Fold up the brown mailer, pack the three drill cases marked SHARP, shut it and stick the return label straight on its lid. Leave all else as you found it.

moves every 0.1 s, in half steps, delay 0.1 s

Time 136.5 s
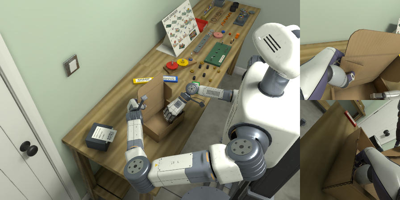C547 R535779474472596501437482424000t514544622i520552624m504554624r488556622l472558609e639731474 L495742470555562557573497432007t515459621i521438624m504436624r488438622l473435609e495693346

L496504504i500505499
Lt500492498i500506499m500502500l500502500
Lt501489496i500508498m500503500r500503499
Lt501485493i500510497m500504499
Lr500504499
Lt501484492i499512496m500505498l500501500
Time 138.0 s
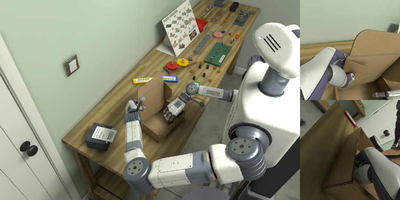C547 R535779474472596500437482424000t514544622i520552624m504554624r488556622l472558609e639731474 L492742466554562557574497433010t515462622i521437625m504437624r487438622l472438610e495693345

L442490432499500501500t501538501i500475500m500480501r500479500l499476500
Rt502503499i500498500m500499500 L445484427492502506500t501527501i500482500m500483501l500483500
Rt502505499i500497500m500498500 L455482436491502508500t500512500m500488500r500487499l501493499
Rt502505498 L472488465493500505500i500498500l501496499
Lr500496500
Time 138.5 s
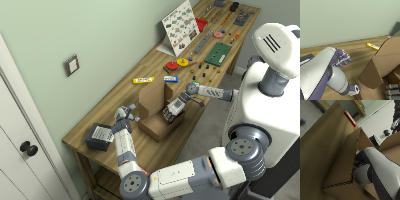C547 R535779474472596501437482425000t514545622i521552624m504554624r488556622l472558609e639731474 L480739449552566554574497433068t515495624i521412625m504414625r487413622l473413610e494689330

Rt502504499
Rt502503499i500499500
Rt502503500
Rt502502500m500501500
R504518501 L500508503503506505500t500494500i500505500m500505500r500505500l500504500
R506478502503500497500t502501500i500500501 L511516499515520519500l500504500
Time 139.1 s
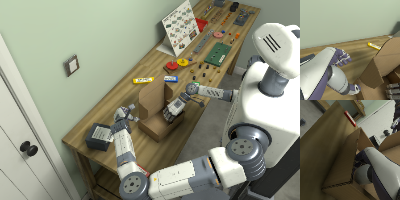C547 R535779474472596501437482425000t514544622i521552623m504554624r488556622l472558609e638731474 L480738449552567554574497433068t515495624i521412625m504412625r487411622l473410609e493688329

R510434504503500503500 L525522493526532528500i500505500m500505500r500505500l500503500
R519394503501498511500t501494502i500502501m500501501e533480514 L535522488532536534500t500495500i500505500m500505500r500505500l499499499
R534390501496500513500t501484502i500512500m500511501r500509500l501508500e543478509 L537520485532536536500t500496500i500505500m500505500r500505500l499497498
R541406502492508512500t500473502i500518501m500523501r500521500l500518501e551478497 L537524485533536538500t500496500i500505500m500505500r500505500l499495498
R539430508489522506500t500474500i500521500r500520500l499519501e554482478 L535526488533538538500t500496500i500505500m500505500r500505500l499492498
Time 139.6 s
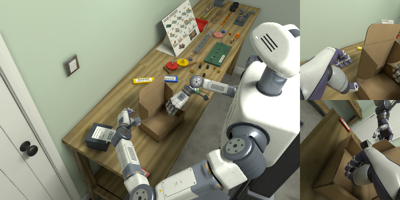C547 R539762475467595501438479424004t515538624i521557625m504557625r488558622l472560609e645728476 L486743447550567555553527419052t515487624i521420625m504420625r487419622l474418611e504705326

R530464511489540498500t500483500i500518500m500515500l500516500e545494452 L533526490532538536500t500496500i500505500m500505500r500505500
R525488511490554491500t500492500m500508500r500508500l501510499e537506431 L533526490532538536500t500496500i500505500m500505500r500505500
R522498509489560488500i500505500l501506499e527512419 L533526487532536536500t500496500i500505500m500505500r500505500
R522498509489562488500e515514414 L533524487532536536500t500496500i500505500m500505500r500506500
R522498511489562488500e505514408 L535524488531538538500t500496500i500505500m500505500r500506500
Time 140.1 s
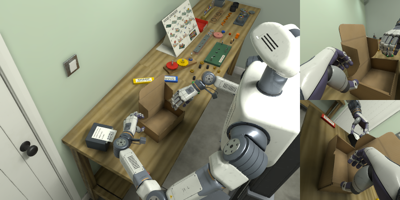C547 R547753477470595504416475453054t515512625i521582625m504581626r488581622l473583609e655727464 L495749444547566558512560421039t515481624i521428625m504428625r487427622l473410609e516719331

R522500511489562488500e499510416 L536526489531538538500t500496500i500505500m500505500r500506500
R521500513489560488500e505502446 L533524490530538535500t500496500i500505500m500505500r500506500
R521500513489560485500e511496472 L532524488530538535500t500496500i500505500m500505500r500506500
R521498513489560485500e508496485 L532522488530538535500t500496500i500505500m500505500r500506500
R521500513489560488500e502498489 L529522491526532531500t500496500i500505500m500505500r500506500
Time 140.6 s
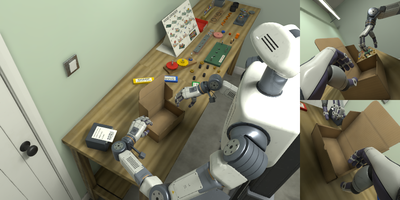C547 R553752481484598507402484506055t515512625i521582626m504582626r488582622l473584609e657729447 L503755441546565561467576444025t515476624i521436625m504436625r488436622l473410609e518722339

R522500514489560488500e498504496 L517514493515518519500t500496500i500505500m500505500r500506500
R521498516489560488500e491506508 Lt500496500i500505500m500505500
R521498516491562486500e484508518 Lt500496500i500504500m500504500
R518500513491554489500e483508522 Lt500496500
R510500509495530493500e490504515 Lt500496500
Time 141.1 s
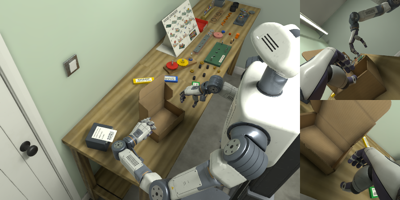C547 R559752484498600502417497556055t515512625i521582626m504582626r488582622l473584609e656729447 L507757439545563563449576460012t515470624i521443626m504443626r488444622l472410609e518722342

Re496502507 Lt500496500
Lt500496500
R499502499500500500500 Lt500499500i500501500l500499500
Lt500495498i500503499m500502499
R500500500 Lt500499500i500501500m500500499l500507500
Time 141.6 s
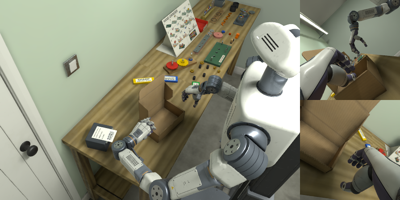C547 R560752485500600500426500567055t515512625i521582626m504582626r488582622l473584609e654730449 L507757440545564563449576460005t516464624i521444625m504444626r488444622l472410609e518722342

Lt500495499i500502499m500501499l500519500
Lt500492498i500504499m500502500l500529500
L504498498t501490496i500505498m500503499l500522499
Lt501493497m500502499
L503498497t500505502i500497501m500497501
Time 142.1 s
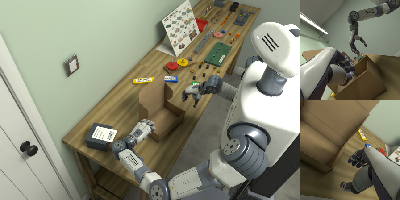C547 R560752485500600500426500567055t515512625i521582626m504582626r488582622l473584609e654730449 L507757440545564563449576460000t515458623i521447625m504447624r488444622l472438610e518722342

hold
L500500500
hold
hold
R499500499 L499500499 B500499500
R496500496 L498500496 B499498500
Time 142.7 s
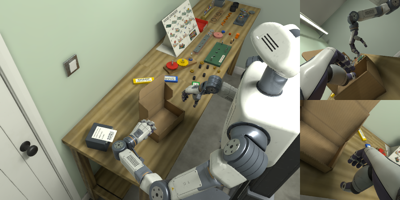C547 R560752485500600500426500567055t515512625i521582626m504582626r488582622l473584609e654730449 L508757439545564563449576460003t515462624i521445626m504444625r488444622l472441609e518722342

R495502493 L495500493 B499496500
R497500492 L497500492 B500494501
R495500490 L492500491 B499493501
R492500488 L491502489 B499492501
R492500482 L492500485 B499491501
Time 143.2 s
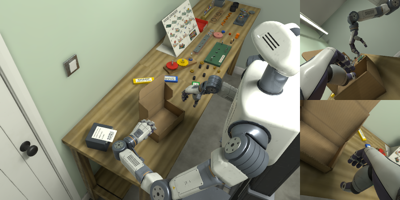C547 R560752485500600500426500567055t515512625i521582626m504582626r488582622l473584609e655731450 L508757439545564563449576459003t515462624i521445626m504444625r488444622l472441609e520722342

R490500481 L489500482500502500500 B498489502
R492500479500502500500 L489500479 B499488502
R490500478 L488500481 B499487502
R487502478 L486500480 B498487502
R487500475 L486500477 B498486502
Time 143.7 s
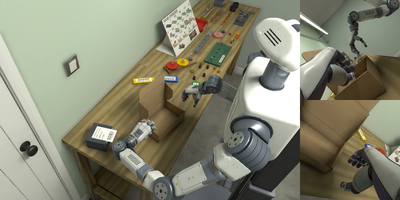C547 R560752485500600500426500567055t515512625i521582626m504582626r488582622l473584609e654732452 L508757439545564563449576460003t515462624i521445626m504444625r488444622l472441609e522721345

R487500472 L486500474 B498485502
R487500472 L486500474500502500500 B498484503
R486502474500502500500 L484500475 B498484503
R484502473 L483500474 B498484502
R486500471 L484500473 B498484502
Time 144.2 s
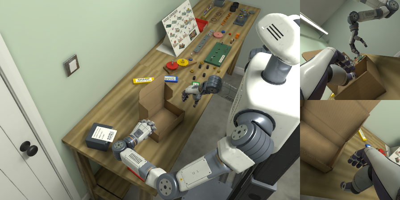C547 R560752485500600500426500567055t515512625i521582626m504582626r488582622l473584609e655733455 L508757439545563563449576460003t515462624i521445626m504444625r488444622l472441609e525720349

R484498470 L484500473e489490488 B497483503
R486500471 L484500473500502500500 B497483503
R487500472500502500500 L486500474 B498484502
R486500474 L485502478 B498485502
R484500475 L483500477 B498485502
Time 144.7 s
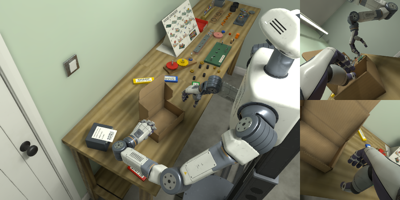C547 R560752485500600500425500567055t515512625i521582626m504582626r488582622l473584609e655734458 L508757439545563563449576460003t515462624i521445626m504444625r488444622l472441609e529718353

R486500474 L483500474 B498486502
R489500477 L486500477500502500500 B498487502
R490500478e490502494 L490500481 B498488502
R490500481 L489500482 B498488502
R491500484500502500500 L489500485 B499489502
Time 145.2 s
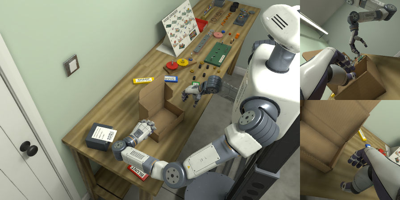C547 R560752485501600500425500567055t515512625i521582626m504582626r488582622l473584609e655735461 L508757439545563563449576460003t515462624i521445626m504444625r488444622l472441609e531716358

R491500484 L491500486 B499491501
R491500486 L492502488 B498493501
R495500488 L492500488 B499494501
R498500490 L495500490 B500495501
R497500495 L496500496 B499496500
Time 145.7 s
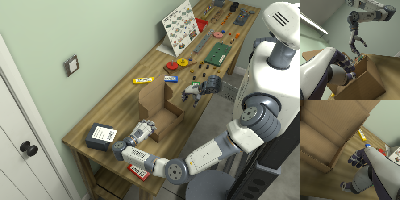C547 R560752485500600500426500567055t515512625i521582626m504582626r488582622l473584609e655735463 L508757439545563563449576459003t515462624i521445626m504444625r488444622l472441609e533716361

R497500497
hold
L500500497
hold
hold
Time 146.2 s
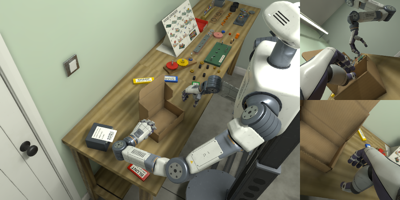C547 R560752485500600500426500567055t515512625i521582626m504582626r488582622l473584609e655735463 L508757439545563563449576459003t515462624i521445626m504444625r488444622l472441609e534715362

hold
R502500552500510500500e493512568
R502500603500518500500e487514638
R501498635500522500500e487506659
R498498635500524500500e485496613
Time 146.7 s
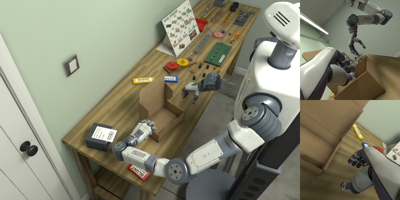C547 R561752494500600500430500571055t515512625i521582626m504582626r488582622l473584609e654737476 L508757439545563563449576459003t515462624i521445626m504444625r488444622l472441609e534715362

R490496628500524500500e474496568
R478496617500524500500e457502545
R449496605501526501500e424506540
R420500595501526501500
R402500592500526500500
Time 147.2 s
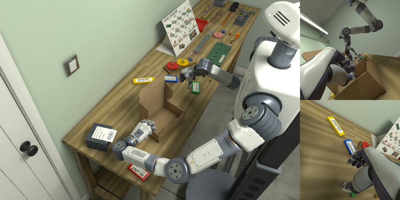C547 R556752526500600500446501584055t515512625i521582626m504582626r488582622l473584609e645737496 L508757439545563563449576459003t515462624i521445626m504444625r488444622l472441609e534715362

R399502587501526499500t500495500i500505500m500505500r500506500l500505500
R394502574503524500500t500492500i500508500m500509500r500509500l500508499
R387506557501522501500e389468543
R381510547501520501500e392458543
R378512547501518501500e390446542
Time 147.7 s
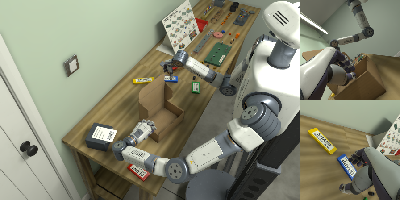C547 R530752546500600499466501594069t515505625i521589626m504589626r488590622l472592608e614734504 L508757439545563563449576459003t515462624i521445626m504444625r488444622l472441609e534716362

R376514543501518501500e389438532
R378514541501518501500e387424536
R390520536501516501500e394422520
R407532532501514501500e401422503
R443558516
